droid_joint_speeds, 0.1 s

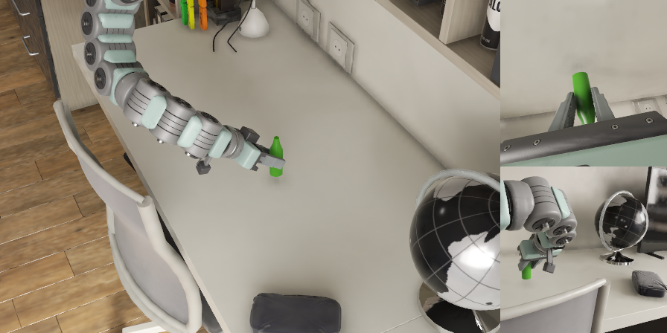R joints 62 -8 11 30 70 -30 91, 386 -39 71, 61 46 -65, -62 78 -3, 30. Torso joints 501. Base. Camera 415 -1364 1228, -5 74 -67, 100 6 0

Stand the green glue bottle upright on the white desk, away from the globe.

[-0.02, 0.00, -0.01, 0.00, -0.02, -0.01, 0.03, 0.78, 0.000, 0.000, 0.000, 0.00]
